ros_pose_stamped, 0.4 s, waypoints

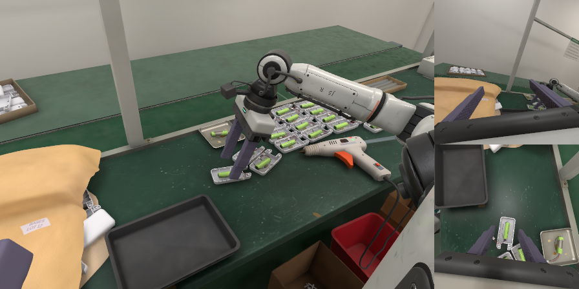R 323 -527 45, 27 15 -95, 50 -87 1, 65. L 423 -33 314, 47 -88 -7, -79 -46 42, 128. Camera 216 -8 520, 21 -76 -62, -96 -28 2
right_pose: {position: {x: 0.3232, y: -0.5274, z: 0.0452}, orientation: {x: -0.954, y: -0.257, z: -0.151, w: 0.037}}
right_gripper: {position: 0.0651}
left_pose: {position: {x: 0.4234, y: -0.0329, z: 0.3145}, orientation: {x: 0.694, y: -0.232, z: 0.498, w: 0.466}}
left_gripper: {position: 0.1280}

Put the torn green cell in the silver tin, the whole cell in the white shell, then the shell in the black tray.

right_pose: {position: {x: 0.3267, y: -0.5250, z: 0.0189}, orientation: {x: -0.954, y: -0.256, z: -0.150, w: 0.037}}
